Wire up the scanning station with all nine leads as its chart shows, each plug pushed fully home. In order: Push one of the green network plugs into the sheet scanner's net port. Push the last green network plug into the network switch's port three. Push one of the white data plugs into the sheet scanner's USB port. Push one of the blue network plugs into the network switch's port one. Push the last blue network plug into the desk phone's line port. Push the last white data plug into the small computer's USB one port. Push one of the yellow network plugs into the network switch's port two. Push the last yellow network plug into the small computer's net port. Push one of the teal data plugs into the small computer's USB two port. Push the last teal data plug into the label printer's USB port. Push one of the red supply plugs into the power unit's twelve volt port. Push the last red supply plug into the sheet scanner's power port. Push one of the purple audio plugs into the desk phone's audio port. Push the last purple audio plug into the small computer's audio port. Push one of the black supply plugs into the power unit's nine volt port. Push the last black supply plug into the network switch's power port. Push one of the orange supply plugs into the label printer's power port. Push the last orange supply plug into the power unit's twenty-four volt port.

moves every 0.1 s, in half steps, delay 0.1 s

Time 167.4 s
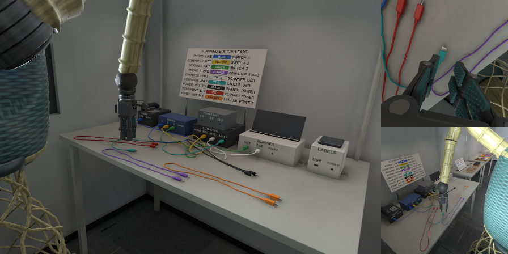C516 R437587501500600500486500401029e463418467

R493548512500504500500e468534541
R497540508e471528533
R499534502e473522527
R498530499e476520524
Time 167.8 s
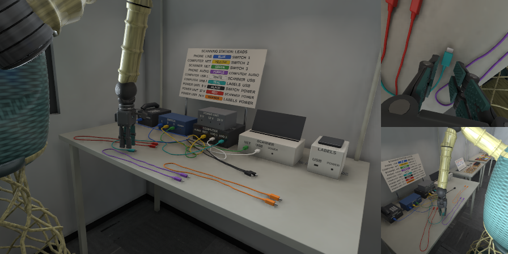C516 R436597504500600499482499402029e458425475

R500524500e479516519
R500518500e483512515
Re485506509
R500510500e478504511
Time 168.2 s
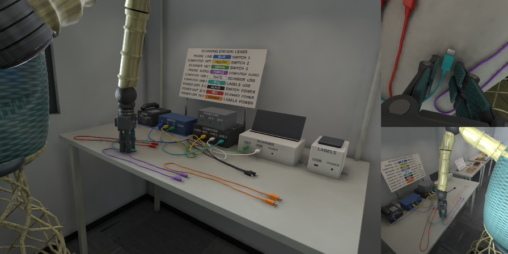C516 R435602504500600499483499402029e456429478

Re473502512
hold
R500510500501500498471
hold
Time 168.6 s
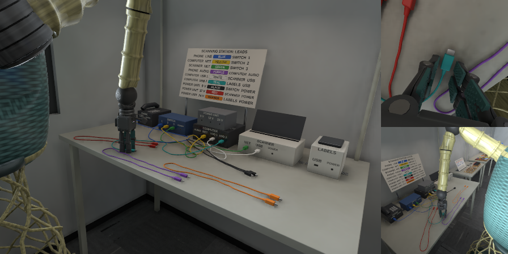C516 R435602504499600499483499402029e457429478

hold
R499510502501500498500
R499508502
R499496502e502496497
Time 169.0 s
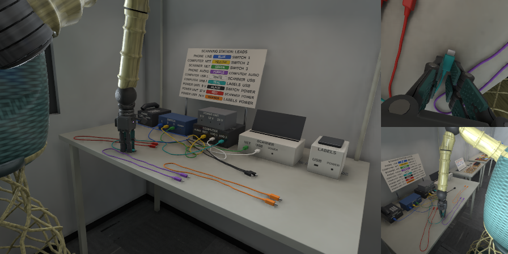C516 R435602504500600500482500402016e454428479

R500480500e518486484
R500448500e537464460
R504418498e554446438
R522404492500498500500e576442417
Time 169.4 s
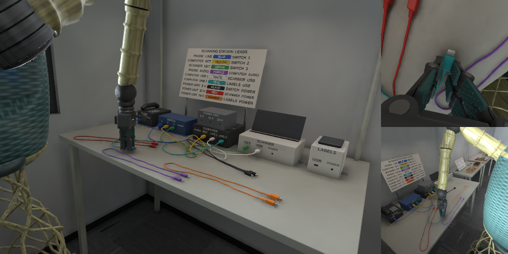C516 R435597504500600500482500402016e457425475

R544408486500492500500e593448405
R574436477499486502500e604472404
R602464468499482502500e609494408
R615486464500480500500e610510413
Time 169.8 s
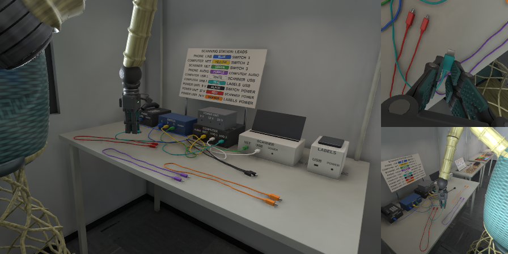C516 R444579501500600500488501401016e474414456

R617496462498480499500e599516418
R615500464498480499500e589520417
R614500466500480497500e581522414
R615500464501480498500e577520410
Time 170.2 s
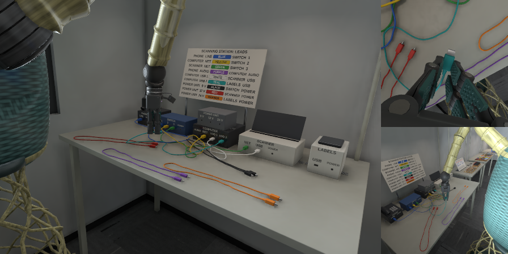C516 R469577493499600500503500400016e497417437

R617500462500480500500e572526409
R614500463498480499500e567528410
R613500464500480497500e558530411
R614500466500480497500e552532411
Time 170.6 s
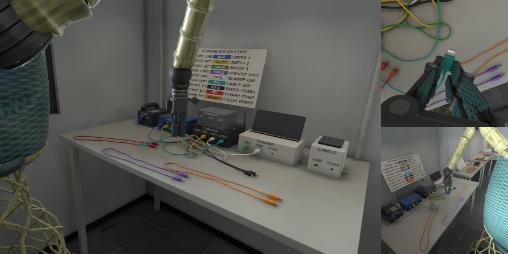C516 R494577485499600500518500402016e513423416

R615498464498480499500e546534414
R615500464498480499500e540534417
R613500464500480497500e537534422
R613498464500480497500e532534428
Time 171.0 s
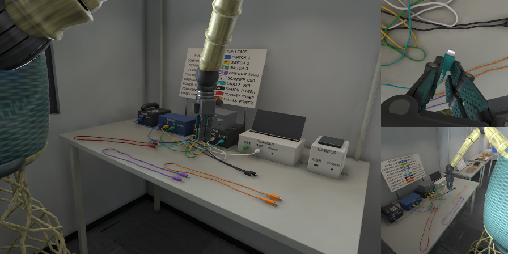C516 R518577477499600500533500406016e524431397

R614498466501480498500e527536434
R614500466500480500500e524538437
R613500464498480499500e521540445
R613498464500480497500e519538451
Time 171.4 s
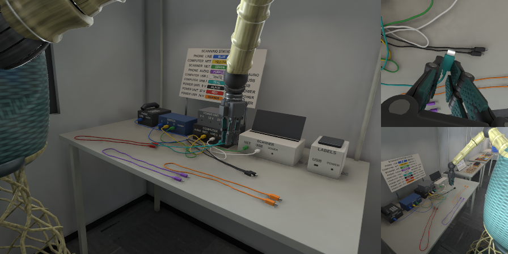C516 R543577470499600500547501412016e531439381

R613498464500480497500e516538457
R614498466500480497500e516540464
R614500466500480497500e514540473
R614500466498480499500e512538479
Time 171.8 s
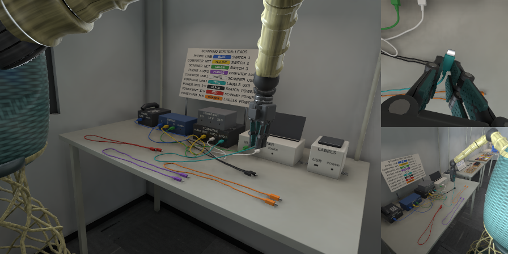C516 R568577462499600500560500420016e535448371

R613498464500480500500e513540487
R610500465501480498500e512538492
R606504469500480497500e512540502
R598516476500482497500e513544518
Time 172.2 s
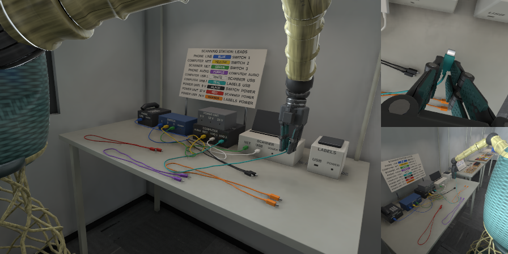C516 R592577454498600500572501430016e537457368

R587528487500486497500e513548528
R564542500500492497500
R541552510500496497500
R523552516
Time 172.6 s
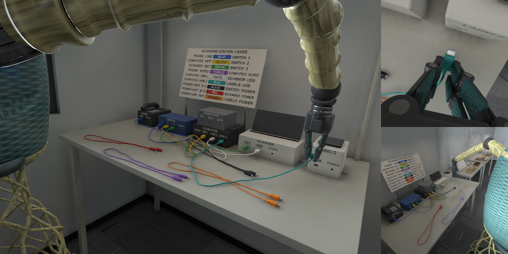C516 R611583450498600499578501438016e540468373

R512546517
R504534514
R501522508
R501508506
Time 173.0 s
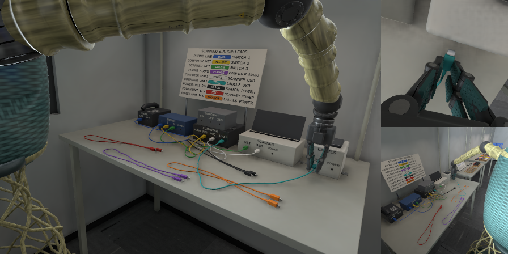C516 R615593452499600499579500439016e541475381

hold
hold
R497498500500498500500
hold
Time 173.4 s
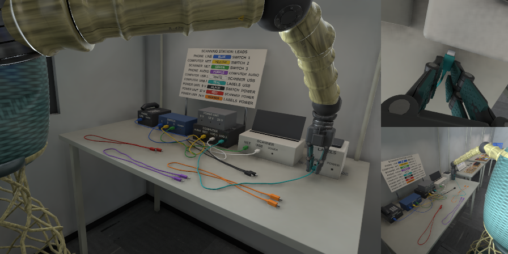C516 R615595453499600499579500439016e541476382

hold
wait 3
R497496500
hold
hold
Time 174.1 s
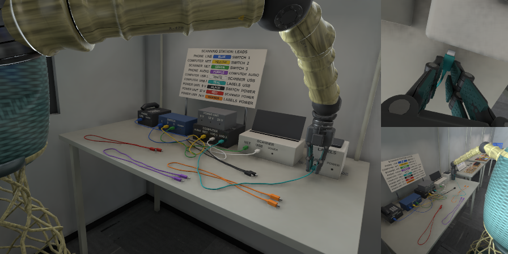C516 R615594453499600499579500439016e541475381

hold
R501500506
R503500510
R504500511
R506498512
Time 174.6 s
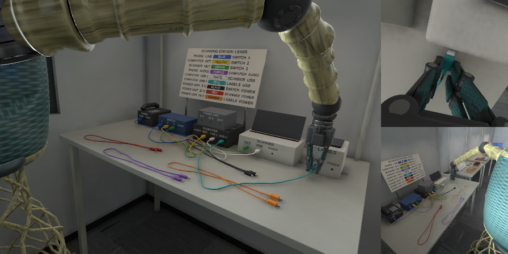C516 R615595454499600499579500439016e541476382

R508496512
R507498511
R505500509
R507498513
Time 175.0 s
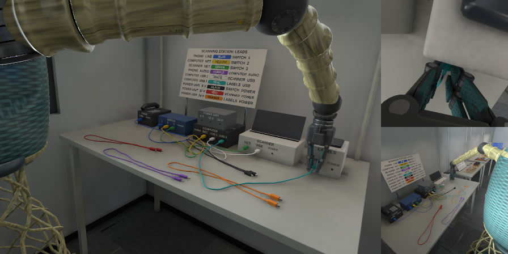C516 R617595456499600499579500439016e541477386

R510498513
R510498513e499508507
R508498512e500508500
Re500504497
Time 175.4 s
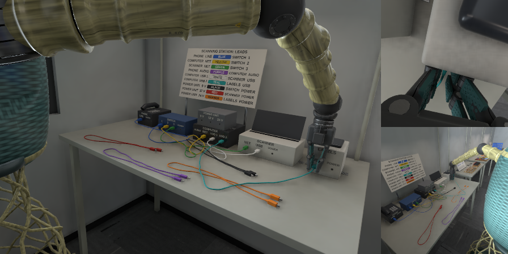C516 R618595457498600498580500439016e541479387

R502498501
R498498499
R497498498
hold
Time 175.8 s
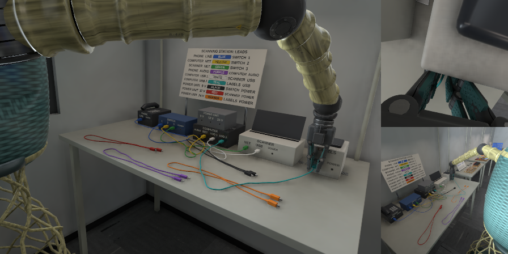C516 R618595458499600499579500439016e541479387

hold
R497496500500500500520
hold
hold
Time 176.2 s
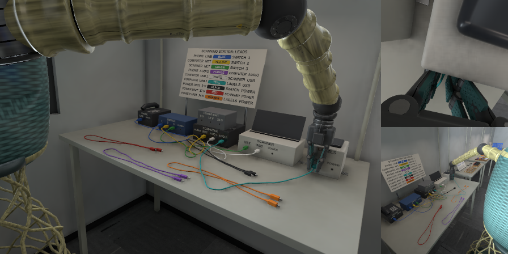C516 R618595458499600499579500439018e541479386

hold
R498492499
R498480499
R489462488
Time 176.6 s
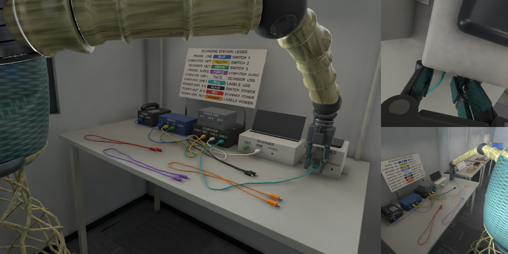C516 R618594457499600499579500439036e541478386

R472444470
R445440466500506500500
R412448482500516500500
R391464505499524502500e485438455
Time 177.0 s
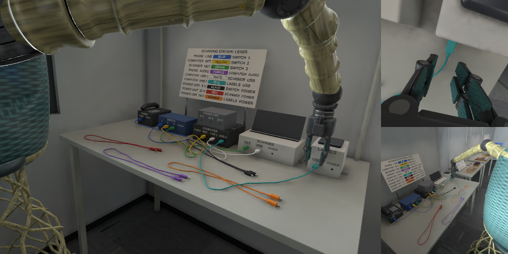C516 R612584453500600500578500438036e540468376

R386480527499528502500e486450479
R385494539499530502500e486454504
R384498546500532503500e485452522
R384500546500532503500e486456530
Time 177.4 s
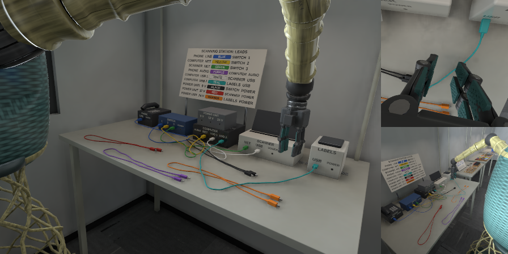C516 R589580457500600500565499424036e537456371

R384498546499530502500e486458537
R384500546499530502500e482458545
R384500546502532501500e480456551
R384498546502532501500e478456557
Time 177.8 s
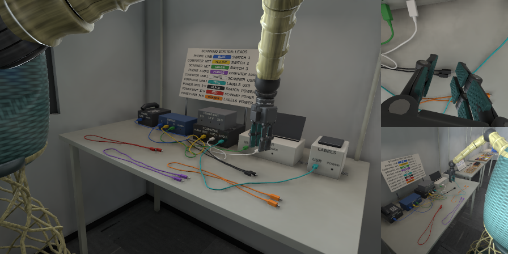C516 R564580466500600499545499411036e534446379

R386498544500530503500e475458564
R386500544500530503500e471460572
R386500547499532502500e467460576
R387498546500532500500e461460581
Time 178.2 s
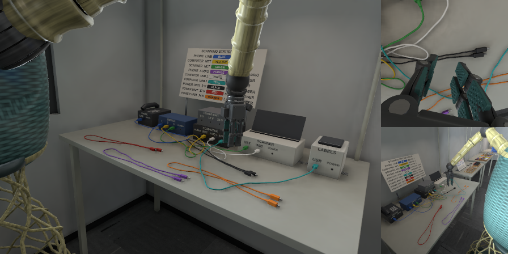C516 R540580476500600500523500403036e528436393

R386500544502530501500e456462585
R386500544502530501500e450462588
R386500544499530502500e445466592
R387500546499530502500e438468594
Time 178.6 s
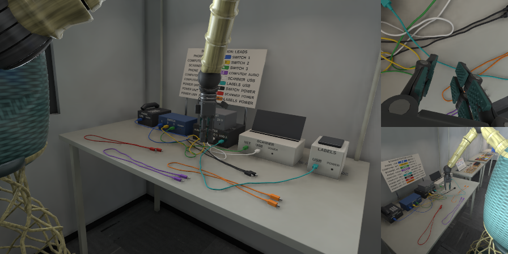C516 R516580486501600500500500400036e518427412

R387500546502532501500e431470593
R387498546502532501500e425470591
R387498543500530503500e419474589
R396502540499528502500e420480582
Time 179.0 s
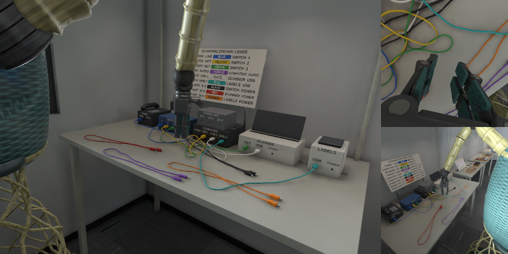C516 R492580495501600500476500403036e502420433

R407506536500524500500e427488572
R422510530502520501500
R441516522502516501500
R463518514502510501500
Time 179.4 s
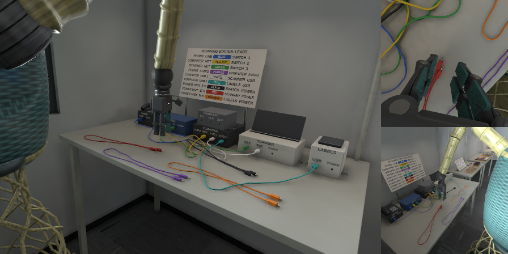C516 R472581503501600500458500409036e485416450

R482518506
R494514501499502502500
hold
hold
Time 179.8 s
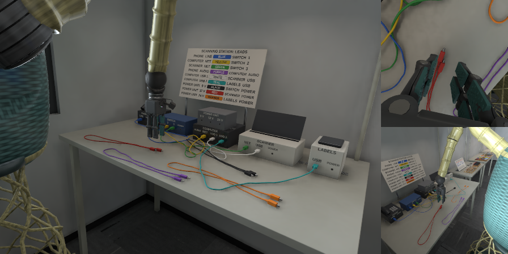C516 R466584505500600500454500411036e480418456

hold
R508510499500500500490
R517522498500502500500
R527538496500504500500e513528513
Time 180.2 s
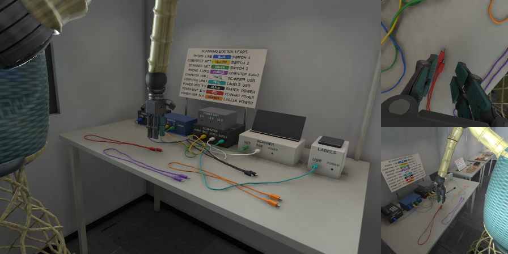C516 R467585505500600500454500411030e481419456

R532548495501504498500e515536517
R527548496501504498500e509536520
R515542497e504530521
R503536500e494524523
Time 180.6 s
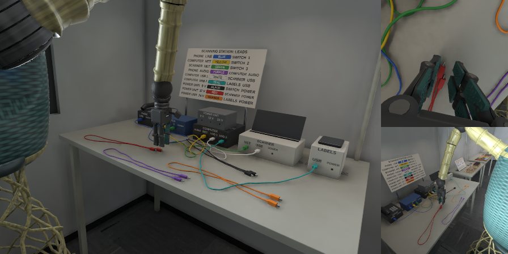C516 R473595504500600500451500413026e484426459

R500532500500500500500e490522525
R500524500
R500518500
R498510499
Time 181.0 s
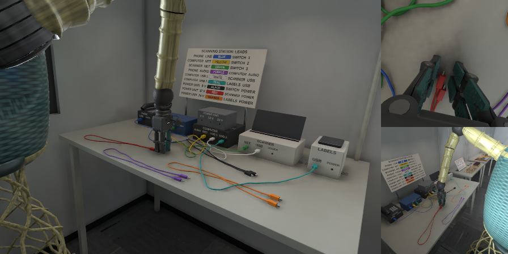C516 R474601504500600500451500413026e483431464

hold
hold
R498506499500500500474
hold
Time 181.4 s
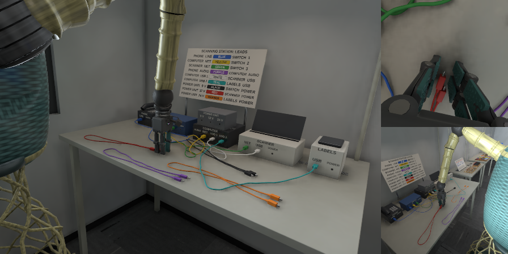C516 R474602504500600500451500413026e483431464

R500506500
hold
R500500500
R500488500
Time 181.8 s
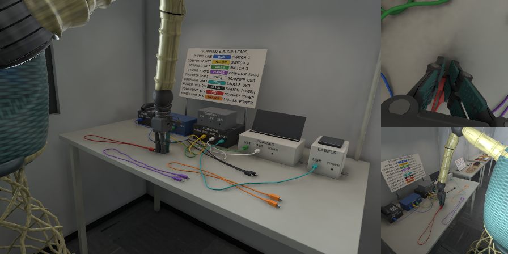C516 R474602504500600499451500413011e483432464

R507472508500494500500
R515456520500486500500
R525460533500476500500e552500454
R532476543500468500500e557518461
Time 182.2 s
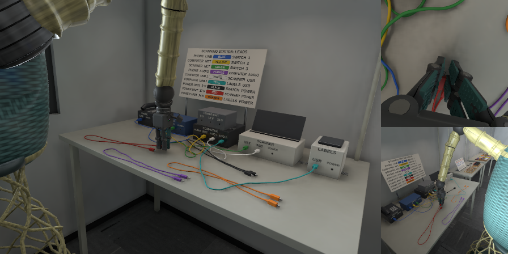C516 R475597506500600500455500411011e486429460

R534496547500464500500e553534475
R532512546501466498500e543542488
R524522534501474498500e528540500
R512530517
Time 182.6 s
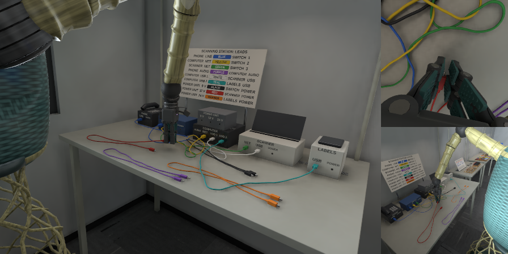C516 R482595515500600499479499402011e497435454

R502528507502496501500
R499524502
R500512500
R498506499
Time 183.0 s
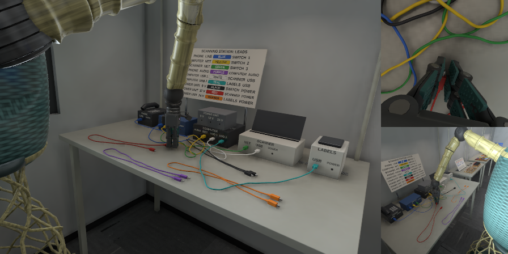C516 R484601518500600500485500401011e499441456

hold
R500500500
hold
hold
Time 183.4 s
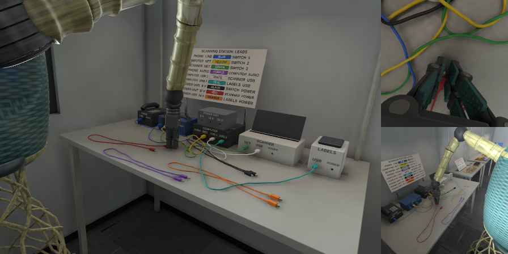C516 R484602518500600500485500401011e499442457

hold
R500500500
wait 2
R500500500500500500525
hold
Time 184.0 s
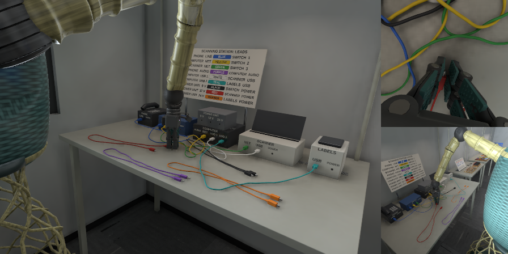C516 R484602518500600500485500401011e499442457

hold
hold
hold
hold
R500492500
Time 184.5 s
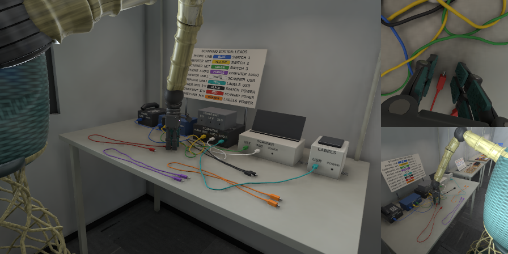C516 R484602518500600500485500401036e499442457

R500480500
R494460498
R485438496e494454475
R475432496e490450474
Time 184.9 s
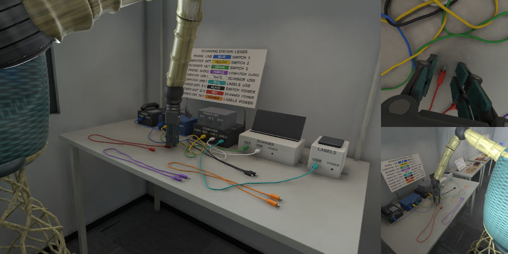C516 R483596517500600500484500401036e498439455

R467446494e485458483
R468464492e485470490
R477478497e488480496
R487488497e494490498
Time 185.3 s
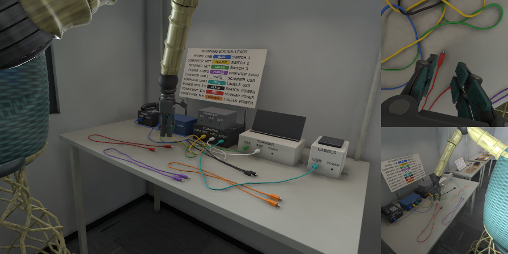C516 R477585516500600500485500401036e495429451

R496494499e501498498
hold
hold
hold
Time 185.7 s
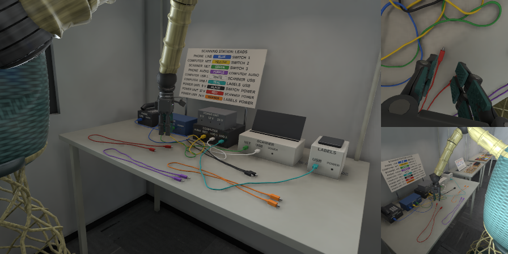C516 R476584516500600500485500401036e495428451

R498512503500500500494
R494524508
R491542511500502500500
R492550514e489534537
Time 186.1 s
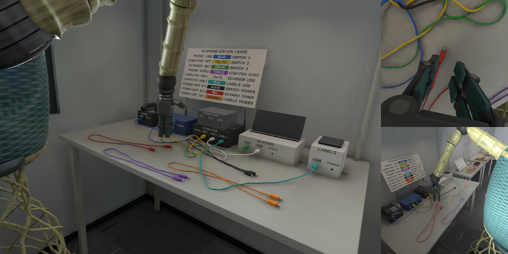C516 R475588517500600500484500401030e494430453

R493550509e492534532
R496540505e496530525
R499534502e498524519
R499528502e495520516
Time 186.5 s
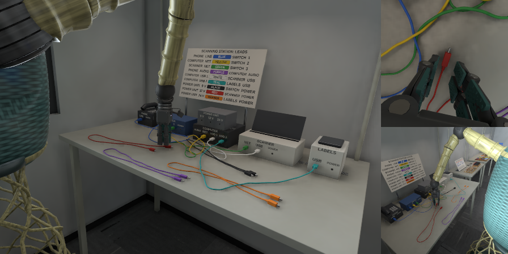C516 R474598519500600500484500401030e493437459

R498524499e494516513
R498518499e497512510
R500508500e499504504
Re500504503
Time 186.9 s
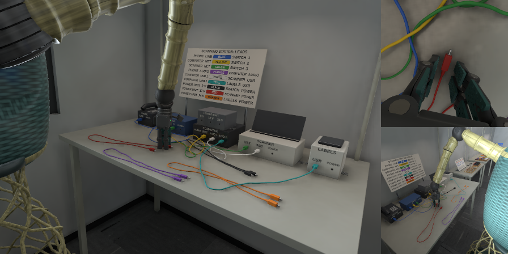C516 R474602519500600500484500401030e492440462

hold
hold
R500506500500500500470
hold
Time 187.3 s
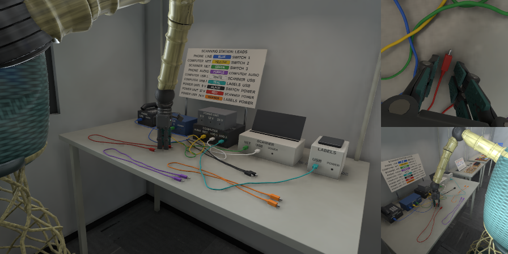C516 R474602519500600499484499401030e492440462

hold
hold
R499502502
R499490502
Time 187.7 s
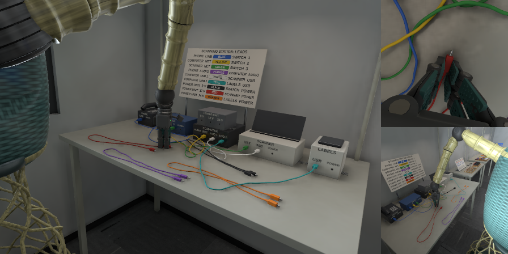C516 R474602519500600499484499401011e492440462

R502472501
R504442501502498501500e509462466
R512418502500492500500e522454446
R540414504500472500500e551470426
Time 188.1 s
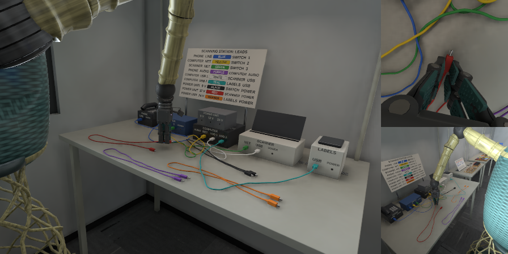C516 R475594519500600500485500401011e492436459

R572420509500450500500e575494412
R595440512500434500500e585518409
R604458511498428499500e579536420
R605466512498428499500e569542432
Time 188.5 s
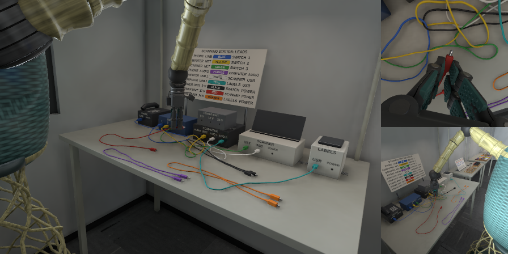C516 R490579521500600500524500403011e506433442

R601470514501428498500e559542442
R593478515501436498500e546542455
R580488515500446497500e534540471
R563502517500460497500
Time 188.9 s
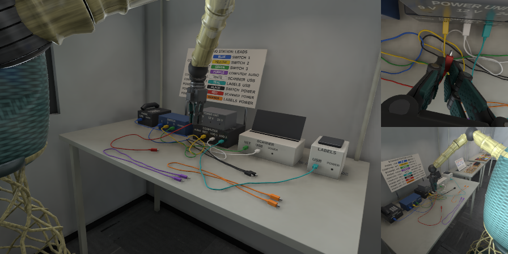C516 R511573524500600500568500426011e519442429

R546514519500474500500
R526518516500486500500
R511516512
R503508505
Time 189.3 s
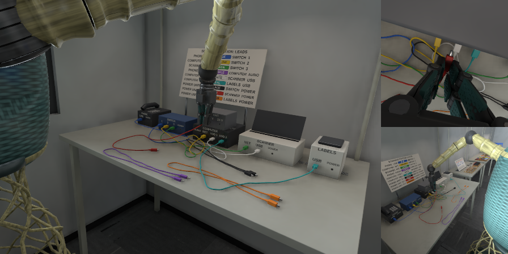C516 R520576527500600500579500439011e523450428

hold
hold
hold
R500500503
